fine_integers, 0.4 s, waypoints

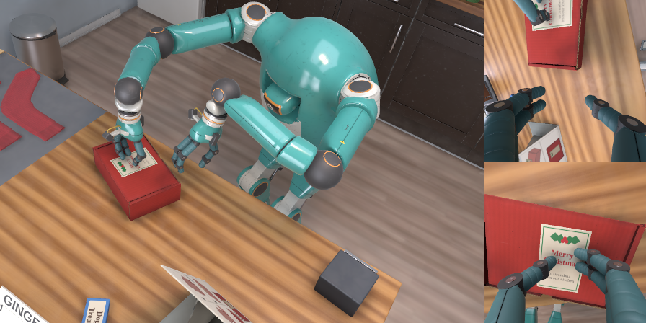R 626 -106 91, 6 5 -100, 16 -99 -4, 26, tips 0 -22 145, 12 21 147, -12 22 146. L 544 78 183, 35 -5 -93, -93 9 -36, 59, tips 0 39 145, 12 -38 146, -12 -37 146. Base. Camera 1072 766 1128, -50 -48 -72, -77 63 12
62616,-10579,9141,-30879,-2494,-959,2643,0,-2178,14533,1152,2102,14651,-1151,2247,14573,54370,7803,18269,-19364,21283,-4043,5942,0,3893,14519,1152,-3776,14643,-1152,-3743,14640,0,0,0

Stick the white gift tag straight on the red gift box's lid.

59933,-10162,9705,-30786,-2519,-856,2551,0,-2202,14539,1151,2119,14698,-1152,1975,14701,54570,8607,18463,-19477,21311,-3817,5997,0,3920,14521,1152,-3740,14594,-1152,-3779,14643,2,10,5
